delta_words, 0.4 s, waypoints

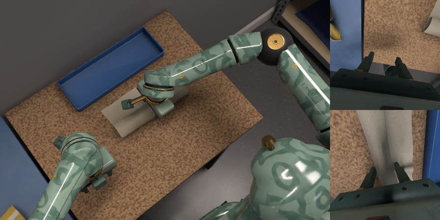R 31 1106 419, -5 99 9, -60 -10 79, 52. L -110 1005 179, 5 100 -6, 79 0 61, 61. Base. Camera 1138, 6 94 35, 100 -6 0

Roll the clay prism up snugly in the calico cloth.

R right 2 down 3 near 6 tipaway 15 tipleft 12 close 16 L left 1 tipnear 1 B500500500
